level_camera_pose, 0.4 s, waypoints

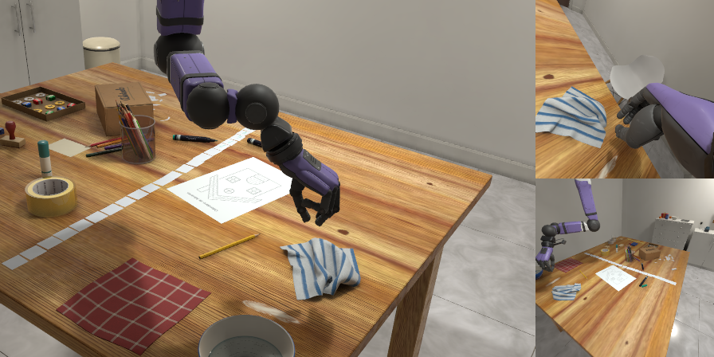R 115 561 936, -1 100 0, 99 1 -10, 8, tips 15 36 122, 23 60 122, 6 59 123, -9 31 78, -18 33 70. Base. Camera 727, 3 46 89, 100 -6 0
R529640484499600500599501490008t500500500i500500500m500500500r500500500l500500500 B500500500

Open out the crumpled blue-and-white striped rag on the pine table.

R528670485500600500598500480008i501500500
